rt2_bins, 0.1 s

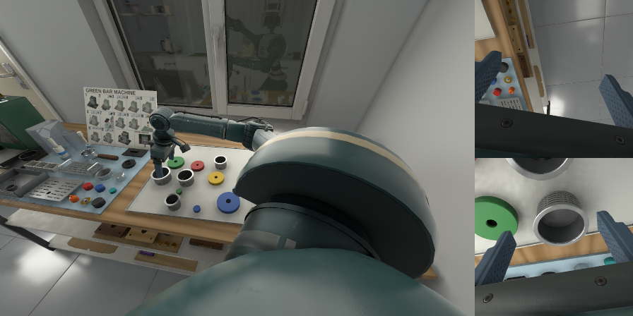R 553 -333 89, 23 10 -97, -40 92 0, 91. L 480 32 351, 0 0 -100, 0 100 0, 110. Base. Head -60 40. Camera 72 -73 518, 38 -66 -64, -87 -50 0

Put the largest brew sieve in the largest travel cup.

0 129 129 126 128 128 128 43 128 128 128 128 128 128 0 128 128 128 128 128
